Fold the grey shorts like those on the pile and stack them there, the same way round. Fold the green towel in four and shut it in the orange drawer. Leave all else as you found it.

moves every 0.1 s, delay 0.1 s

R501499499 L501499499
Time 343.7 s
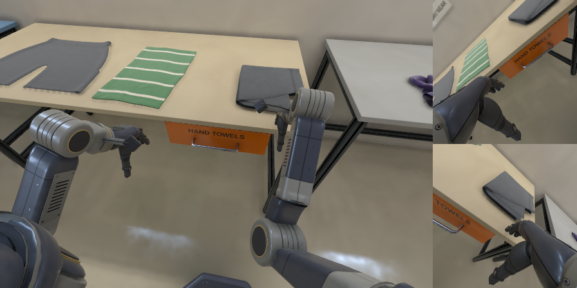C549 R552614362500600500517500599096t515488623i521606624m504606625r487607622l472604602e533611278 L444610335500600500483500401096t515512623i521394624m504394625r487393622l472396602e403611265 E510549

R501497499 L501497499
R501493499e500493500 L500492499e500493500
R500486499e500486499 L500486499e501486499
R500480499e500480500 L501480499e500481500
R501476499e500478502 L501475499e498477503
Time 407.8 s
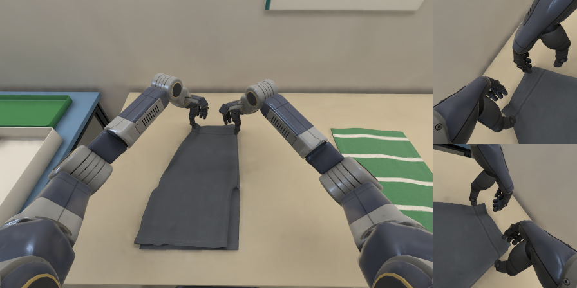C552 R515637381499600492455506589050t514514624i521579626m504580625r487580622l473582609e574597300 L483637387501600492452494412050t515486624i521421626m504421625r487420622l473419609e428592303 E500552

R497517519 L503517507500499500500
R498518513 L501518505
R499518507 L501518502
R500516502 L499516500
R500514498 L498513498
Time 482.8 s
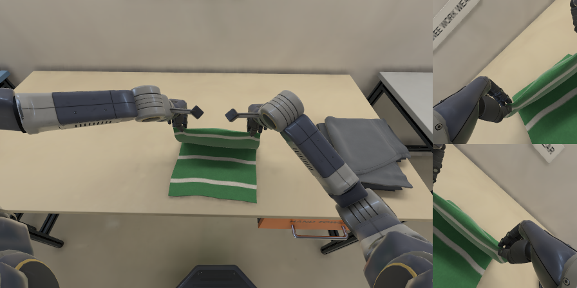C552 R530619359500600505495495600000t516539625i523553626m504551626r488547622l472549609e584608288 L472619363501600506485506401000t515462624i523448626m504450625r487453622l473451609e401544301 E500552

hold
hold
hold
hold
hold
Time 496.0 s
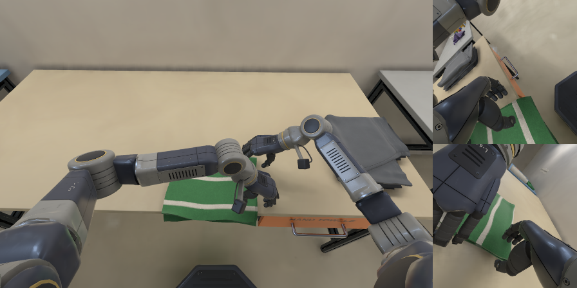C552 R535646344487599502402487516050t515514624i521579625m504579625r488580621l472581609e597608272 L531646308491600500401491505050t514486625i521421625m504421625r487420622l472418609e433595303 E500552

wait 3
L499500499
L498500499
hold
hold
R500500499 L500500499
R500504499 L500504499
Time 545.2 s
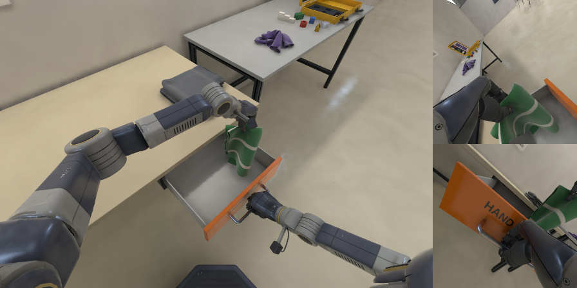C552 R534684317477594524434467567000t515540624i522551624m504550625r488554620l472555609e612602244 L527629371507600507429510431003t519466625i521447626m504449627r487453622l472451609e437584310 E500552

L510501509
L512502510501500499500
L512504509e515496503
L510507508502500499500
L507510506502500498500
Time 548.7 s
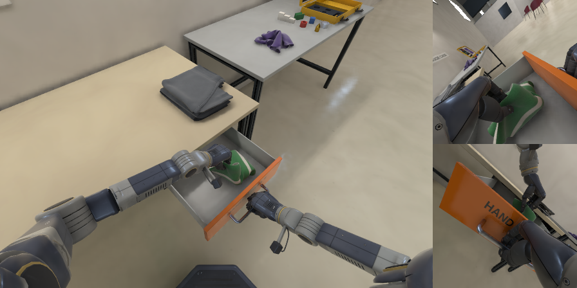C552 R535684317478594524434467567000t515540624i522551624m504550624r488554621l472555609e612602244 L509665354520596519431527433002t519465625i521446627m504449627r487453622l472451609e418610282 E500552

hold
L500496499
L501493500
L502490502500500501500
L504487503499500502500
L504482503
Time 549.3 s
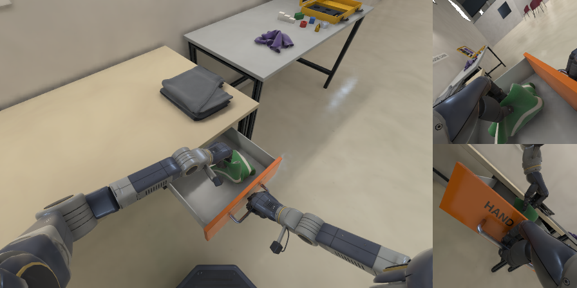C552 R535684317478594524434467567000t515540624i522551624m504550624r488554621l472555609e612602244 L510662354519596519430526433002t519465625i521446627m504449627r487453622l472451609e418610283 E500552

L505479503498500501500
L505477504498500502500
Rt502527487i498489495 L504477503498500503500
L503476502498500502500e500484516
L502476501498500502500
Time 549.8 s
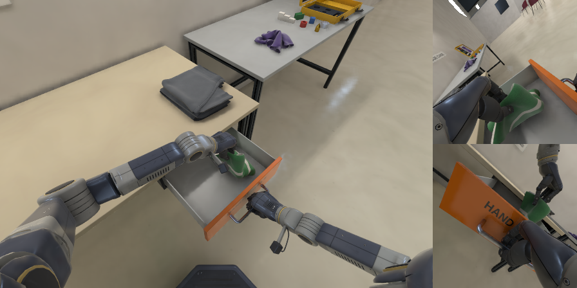C552 R534684317478594524434467567000t515540623i520551624m504550624r488554621l472555609e612602244 L512650357515598515430521432002t519465625i521446627m504449627r487453622l472451609e419605290 E500552

Ri500491496 L501476500497500503500
L500475500497500503500
L500475498498501502500
Ri500490496 L499476497498501502500
L497477496498500502500
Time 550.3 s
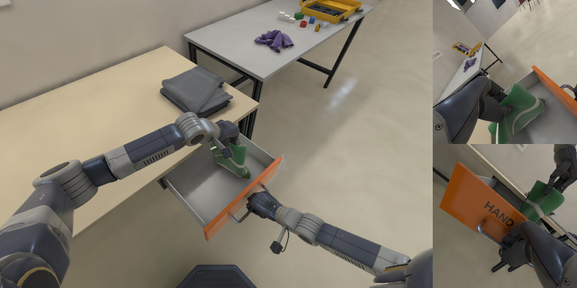C552 R534684317477594524434467567000t515540623i521552624m504550624r488554621l472555609e612602244 L513637357511599510429515432002t519465625i521447627m504449627r487453622l472451609e419596297 E500552

Ri499490496 L495477495498500503500
Ri498489495 L493478494497500503500e496483509
L491480491496500503500
Ri500490496 L488486487497500504500
Ri501491496 L485492485498500503500
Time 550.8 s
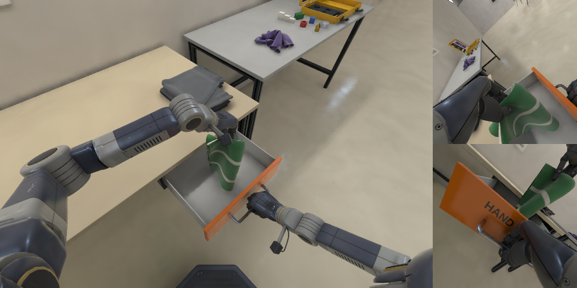C552 R534683317477594524434467567000t515540623i519552624m504550624r488554621l472555609e612602244 L509625353505600505428507431002t519466625i521447627m504449627r487453622l472451609e417589301 E500552

L483496484498500502500
Ri499490495 L483498483497500502500
L484498483498500502500
Ri499490496 L483498483498500502500
L483500483498500503500
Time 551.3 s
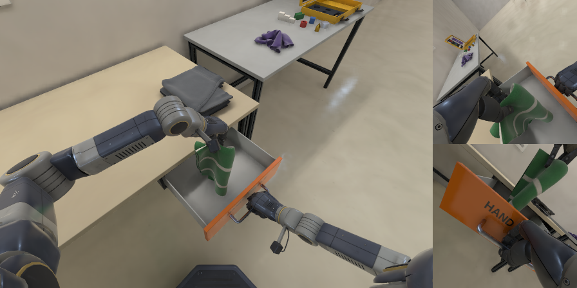C552 R535684317478594524433467567000t515540623i520551624m504550624r488554621l472555609e612602244 L500624344501600501428502431002t519466625i521447627m504449627r487453622l472451609e410589296 E500552

L484501483497500503500
Rm501500500 L485503484497500503500e488498492
L486504484498500502500e489498491
L488504487498500502500
Rt501527487 L490504489498500502500
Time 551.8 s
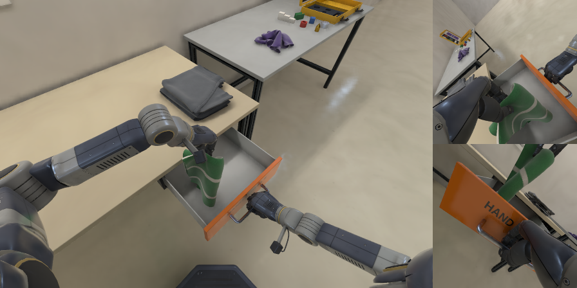C552 R535684317478594524434467567000t515540623i521552624m505551624r488554621l472555609e612602244 L491625336497600497428496430002t519466625i521447626m504449627r487453622l472451609e403589291 E500552

Rm499500500 L493503492
L496502495499501501500
L498501497
Rm500499500
hold
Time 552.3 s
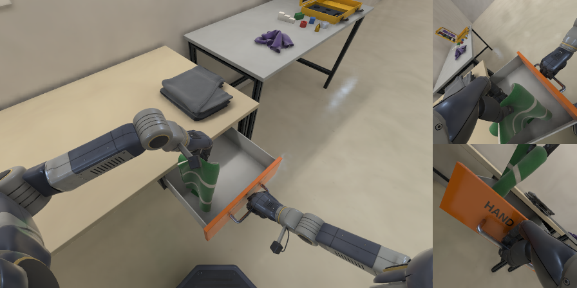C552 R535684317478594524434467567000t515540623i521552624m504551625r488554621l472555609e612602244 L488627333495600495428493431002t519466625i521447626m504450627r487453622l472451609e401590288 E500552

Rt502526487i499491496m500495496l502494498
Rm500495497
Rm500496497l501494498
Rm501497498
hold
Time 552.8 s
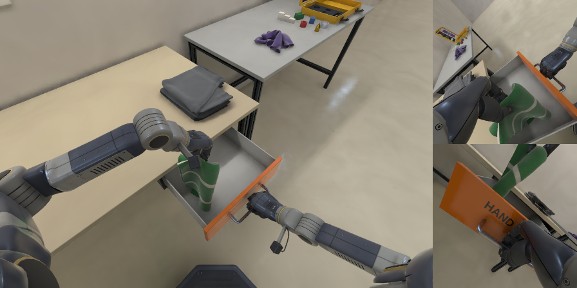C552 R535684317478594524434467567000t515540623i520552624m504549624r488554621l472555609e612602244 L488627333495600495428493431002t519466625i521447626m504450627r487453622l472451609e401590288 E500552

R501497500
hold
hold
hold
hold
hold
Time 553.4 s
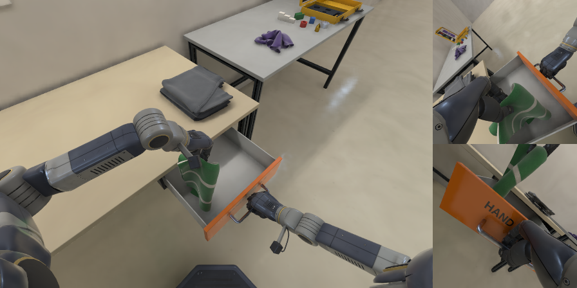C552 R535684317478594524433467567000t515540623i520551624m505550624r488554620l472555609e612602244 L488627333495600495428493431002t519466625i521447626m504450627r487453622l472451609e401590288 E500552

hold
hold
hold
L500502499
L500506499
L500510500499499501500
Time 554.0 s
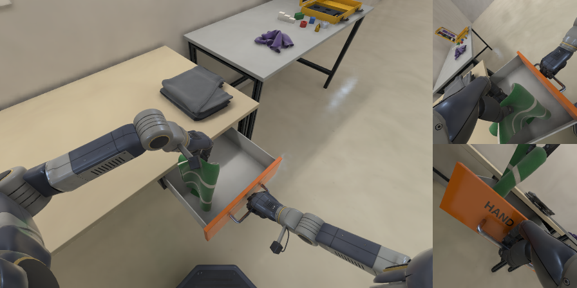C552 R535684317478594524433467567000t515540623i520551624m505550624r488554620l472555609e612602244 L488628333495600495428493431002t519466625i521447626m504450627r487453622l472451609e401590288 E500552

L501512500
L504513502499500501500
L505513504
L508510506499500501500
L510508508499500502500
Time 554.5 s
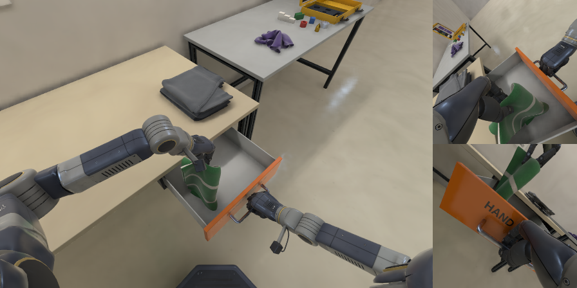C552 R535684317478595524433467567000t515540623i520551624m505550623r488553620l472555609e612602244 L490635335493600493429490431002t519466625i521447626m504450627r487453622l472451609e403592288 E500552

L511507509
L510507509499500501500
L510508509
Rt501526488 L509509508
L509510507500500501500
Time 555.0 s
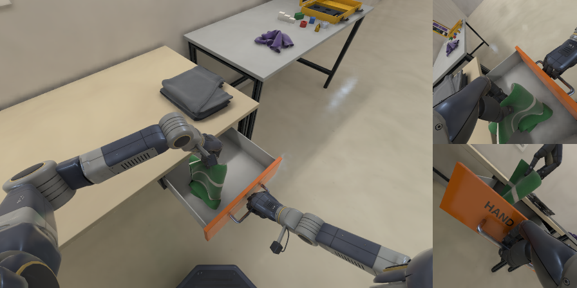C552 R535684317478594524433467567000t515540623i520551624m505550623r488553620l472555609e612602244 L496640340491599491429487431002t519466625i521447626m504450627r487453622l472451609e410593294 E500552

Ri500492497 L509510508e510498508
L509510508500500500500
L508510507
Ri500491496 L508510507500500500500
L508510507
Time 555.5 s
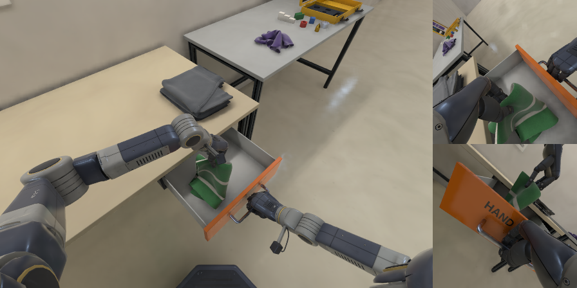C552 R534684317478594524433467567000t515540623i520552625m505550624r488554621l472555609e612602244 L500646345490599491429486431002t519466625i521447626m504450627r487453622l472451609e415593297 E500552

L509511507
L508511507
L508511507500500500500
L508511506
L508511506
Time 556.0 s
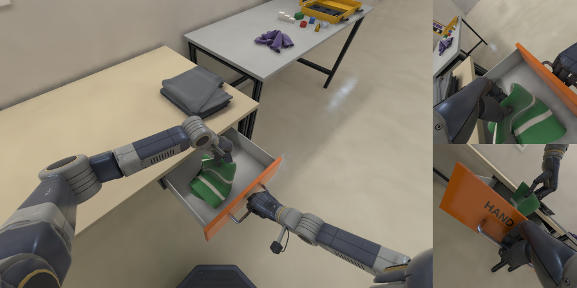C552 R535684317478594524434467567000t515540623i521551624m505550623r488553620l472555609e612602244 L505653349490599490429486431002t519466625i521447626m504450627r487453622l472451609e422595299 E500552

L507511506
L507511506
L508511507
L507511506
L506510505
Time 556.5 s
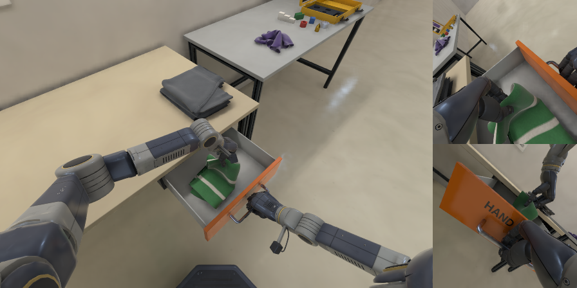C552 R534684317478594524434467567000t515540623i521551624m505550623r488553620l472555609e612602244 L509660354490599490429486431002t519466625i521447626m504450627r487453622l472451609e428596301 E500552

L505508504
L503505502e505498504
L501502500
hold
hold
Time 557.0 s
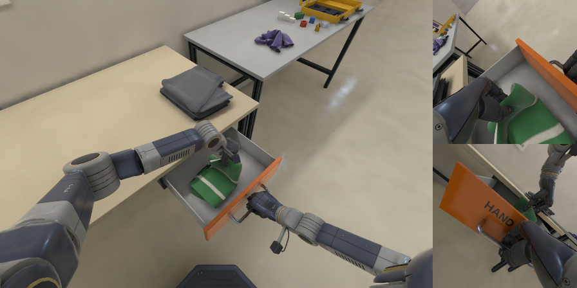C552 R534683317478594524434467567000t515540623i521551624m505550623r488553620l472555609e612602244 L511663355490599490429486431002t519466625i521447626m504450627r487453622l472451609e431596302 E500552

L501501500
L503504502
L504508504
L506510506
L507512506500500501500
L507513506
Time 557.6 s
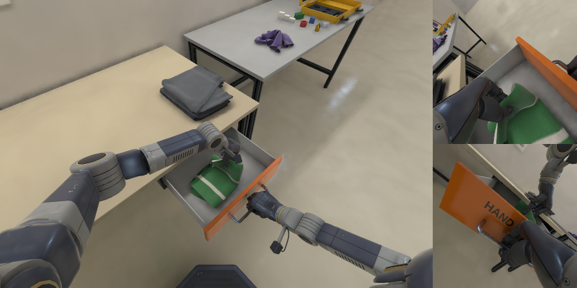C552 R534683317478594524434467567000t515540623i521551624m505550623r488553620l472555609e612602244 L513666358490599490429486431002t519466625i521447626m504450627r487453622l472451609e435596303 E500552

L507513507
L506513507499500500500
L506513506
Ri499492497 L507513506
L506513506
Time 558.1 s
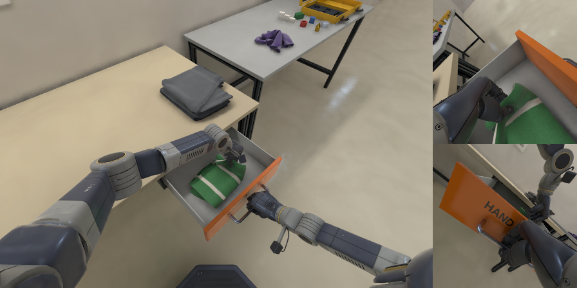C552 R534683317478594524434467567000t515540623i521551624m505550623r488553620l472555609e612602244 L517674362489599489429484431002t519466625i521447626m504450627r487453622l472451609e445597304 E500552

L506513505
L506514505
L505513505
L503509503
L502506502
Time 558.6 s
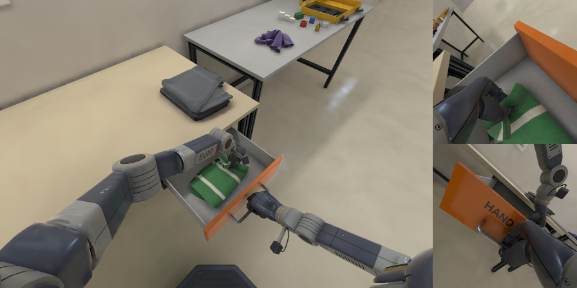C552 R534683317478594524434467567000t515540623i520552625m505550624r488554621l472555609e612602244 L521682365489599489429484432002t519466625i521447626m504450627r487453622l472451609e457597303 E500552

hold
Rl500494498
hold
hold
Rl501494498 Lt500468487i498518493m501509495r500497500l499497500
L500501499t497488495i500501498m500493499r500489501l497488502
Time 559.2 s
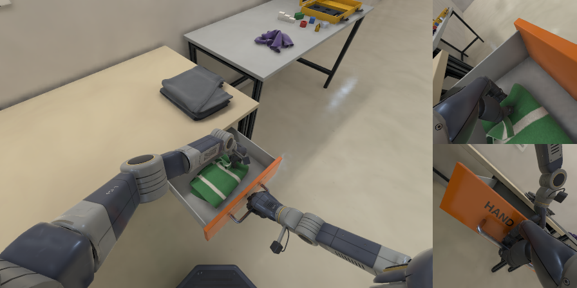C552 R534683317478594524433467567000t515540623i520552625m505550624r488553620l472555609e612601244 L522684367489599489429484432002t519466625i521447626m504450627r487453622l472451609e460597303 E500552

L501501500501500500500t496510499i499483500m500479499r498474501l498475501
L501500499502500499500t494519499i497479499m500473500r499473500l501473499
L501499500t495522499i498478498m500480498r501481499l503481498
L501499501501500499500t497519499i498486499r502491499
L501498501501500499500t498512499i499494500m500498499l501496500
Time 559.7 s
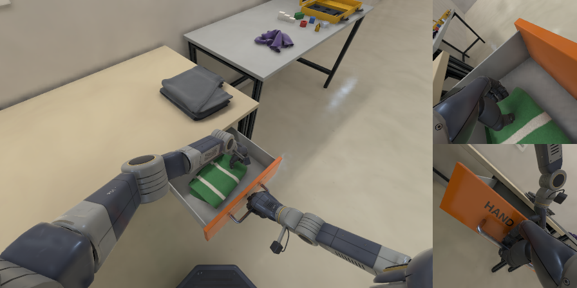C552 R534683317477594524433467567000t515540623i520552625m505550624r488553620l472555609e612601244 L523684367490599491429486431045t515483624i522424625m504422626r487423622l472421609e461597302 E500552

L501498501501500499500
L501498501i500501500l500499500
Rm500497499 L502498500501500499500t500501500i500501500m500501500
L502498500t501498500
L502498500t501497501
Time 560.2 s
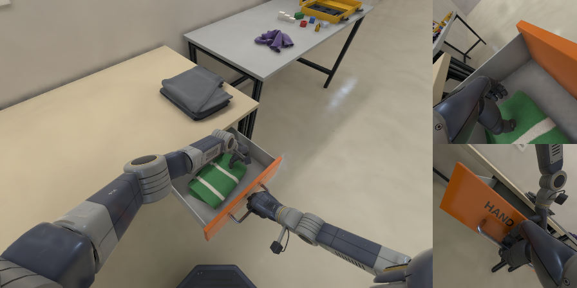C552 R534683317477594524433467567000t515540623i520552625m505550624r488553620l472555609e612601244 L524684368491599492429488431056t514492623i521421625m504421625r488421622l472419609e462597302 E500552

L502498501t501495501
L501498501t501495501
L501498501501500499500t501495500
L501499500t501496500
L501499499t501497500
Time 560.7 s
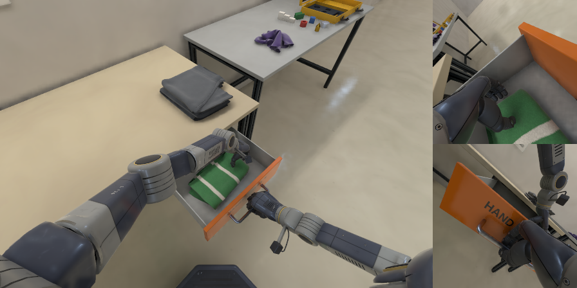C552 R534683317477594524433467567000t515540623i520552625m505550624r488553620l472555609e612601244 L525683370492599493428489431049t515486624i521421626m504422625r488421622l472419609e465596302 E500552

Rl502494498
Rm500497498 Lt500499500
L499499499
Rl501494498 Lt500501500
hold
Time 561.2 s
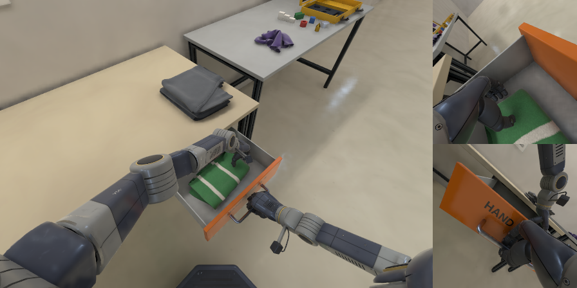C552 R534683317477594524434467567000t515540623i520552625m504550624r488553621l472555609e612601244 L525683370492599493428489431048t515484624i521421626m504422625r488421622l472419609e466596302 E500552

L499498499
L499493499
L499488498
L498481497501500499500
L497474496502500498500e469495508
L493467494502499497500
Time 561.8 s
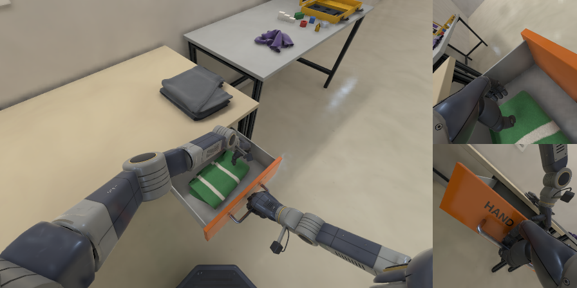C552 R534683316477594524434467567000t515540623i520552625m504549624r488553620l472555609e612601244 L525680370492599493428490431048t515485624i521421626m504422625r488421622l472419609e460596303 E500552

L490462492502499497500
L486461487502499498500
L482463482502498498500
L478467478502498497500e458499493
L476470476502498497500e459500490
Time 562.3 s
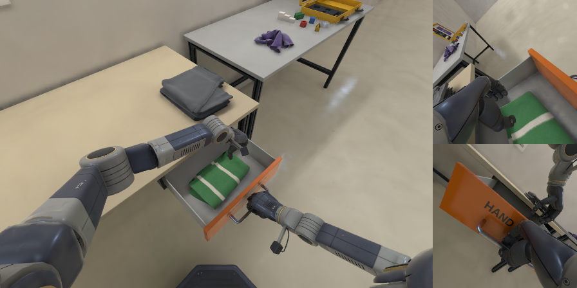C552 R534683316477594524434467567000t515540623i520552625m504549624r488553620l472555609e612602244 L519659365497600499430497429048t515485624i521421626m504422625r488421622l472419609e437594305 E500552

L474472475502498498500
L472475474502498498500
L470478473501497498500
L469482472501497498500
L469484473502497499500e469503474
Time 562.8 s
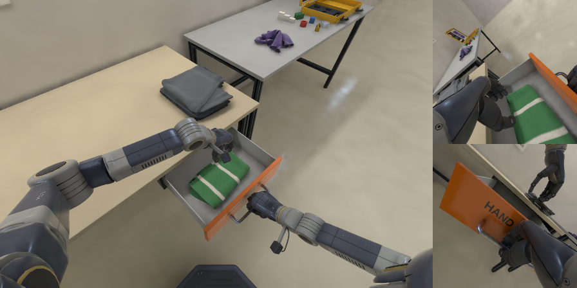C552 R535683317477594524434467567000t515540623i520552625m504549624r488553620l472555609e612601244 L505644352503600503434504425048t515485624i521421626m504422625r488421622l472419609e415596295 E500552

L469485472501497499500
L468486472501497499500
L467488472501497499500
L466489472501498499500
L466491472501498499500e473496460
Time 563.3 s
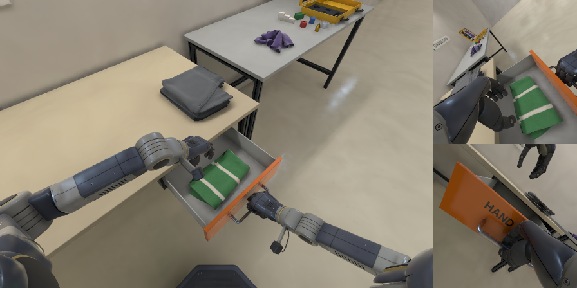C552 R535684317477594524434467567000t515540623i520552625m504549624r488553620l472555609e612602244 L487636337506600508439510421048t515485624i521422626m504422625r488421622l472419609e399599277 E500552

L467493473501497499500e475493458
L468495474501497500500
L473497478501498500500
Rl501495498 L478499482
L484499487500499500500
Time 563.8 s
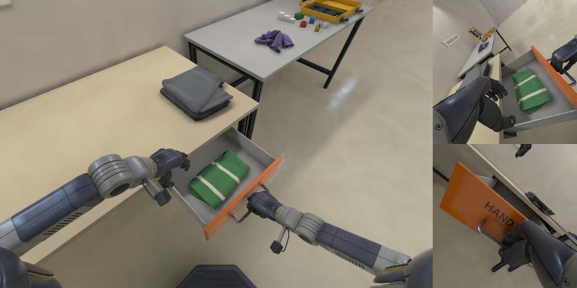C552 R535683317478595524434467567000t515540623i520552625m504549624r488553621l472555609e613601245 L470632323507599511444513418048t515485624i521421626m504422625r488421622l472419609e387596252 E500552

L490499490500499499500
L495500495
Rl500495499 L499500498
hold
hold
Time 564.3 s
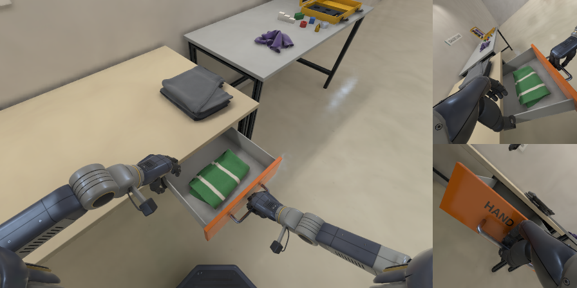C552 R535683317478595524434467567000t515540623i520552625m504549624r488553620l472555609e612601245 L465632319508599512445514418048t515485624i521421626m504422625r488421622l472419609e384593244 E500552

Rl501494498
hold
L500500500
hold
hold
Rr500496498
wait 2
R499497502
R497497504500501501500m500497498
R493497508501501502500r501496498
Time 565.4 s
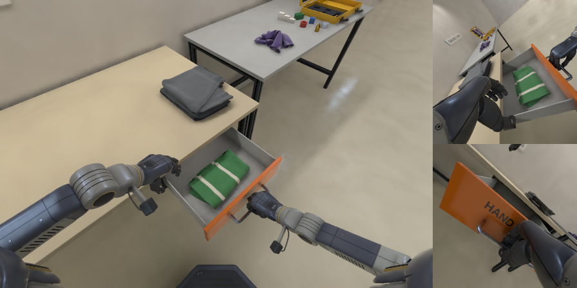C552 R535684317478595524433468567000t515540624i520551624m504549624r487553620l472554609e612602245 L465633319508599511445514418048t515485624i521421626m504422625r488421622l472419609e384593244 E500552

R490497512501501503500
R487497515501501503500i501493497
R484497517502502503500
R483497518502502503500i500493497
R483497518502501503500i499494498
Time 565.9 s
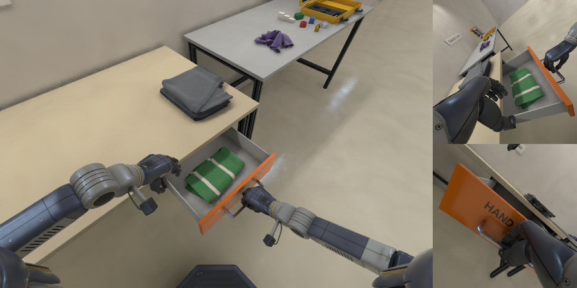C552 R529683323475593526434464566000t515539624i521551624m504549623r488553620l472554609e609606249 L465633319508599511445514418048t515485624i521422626m504422625r488421622l472419609e384593245 E500552

R483497519502501503500
R482497519502501503500i499494497
R483497518502502503500i499493497
R483497518502502504500
R483497519502501504500
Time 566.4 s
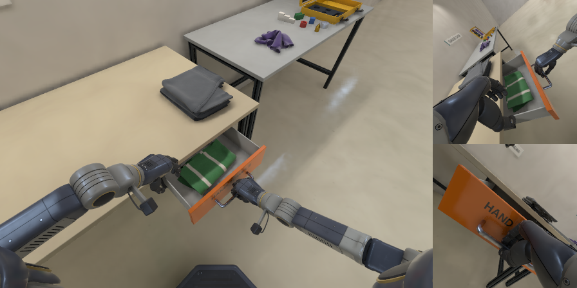C552 R520683333472591530436459565000t515540624i521551624m504549623r488553620l472554609e602611256 L465633319508599511445514418048t515485624i521421626m504422625r488421622l472419609e384593244 E500552

R482497519502501503500
R483497518502502503500
R483497518502502503500m500498499
R483497518502501503500
R483497518502501504500
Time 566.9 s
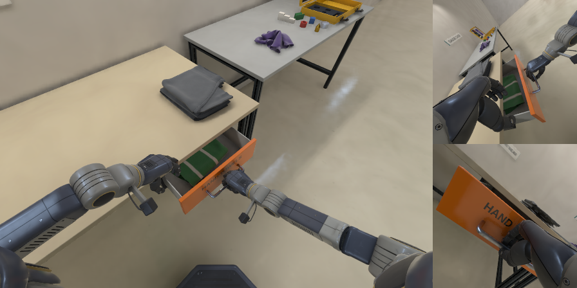C552 R510683342469589533437454563000t515540624i520551624m504549623r488553620l472554609e594615263 L465633319508599511445514418048t515485624i521421626m504422625r488421622l472419609e384593244 E500552

R483497518502501503500
R483497518502502502500r500497499
R484497518501502502500i500493497
R484497517
R484497517l502494498
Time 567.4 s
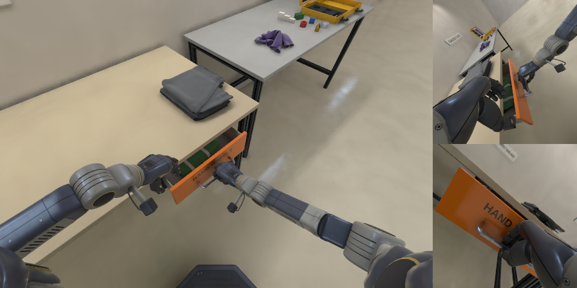C552 R502683351466587536439451562000t515540623i520551624m504549623r488553620l472555609e585617271 L465633319508599511445514418048t515485624i521421626m504422625r488421622l472419609e384593244 E500552

R485497516
R487497514r501496498
R489497511
R492497508
R495497505r500497498
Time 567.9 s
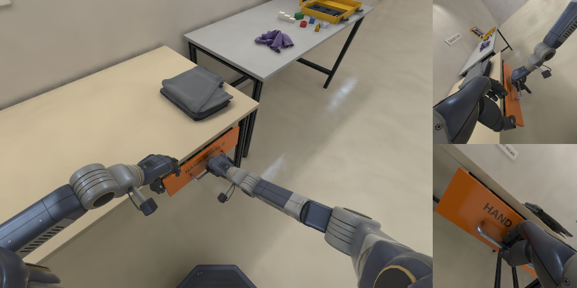C552 R493683360466587536439450562000t515540623i521551624m504549623r488552620l472555609e577616279 L465633319508599511445514418048t515485624i521422626m504422625r488421622l472419609e384593244 E500552

R496497504
R496497504
R497497503
R497497503
R497497503
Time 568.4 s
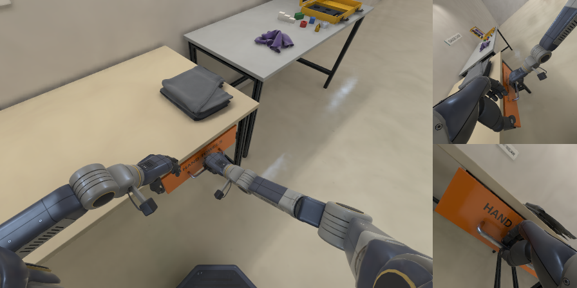C552 R491683363466587536439450562000t515540623i521551624m504549623r487553620l472555609e574615282 L465633319508599511445514418048t515485624i521421626m504422625r488421622l472419609e384593244 E500552

R498497502
R499497501
hold
hold
R500497501
R499497501
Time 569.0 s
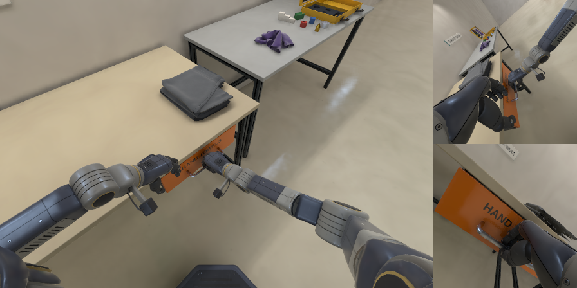C552 R490683364466587536439450562000t515540623i521551624m504549623r487553620l472555609e573615283 L465633319508599511445514418048t515485624i521421626m504422625r488421622l472419609e384593244 E500552

R498497502t502527487i499494497
R498497502
hold
Rm500499499
hold
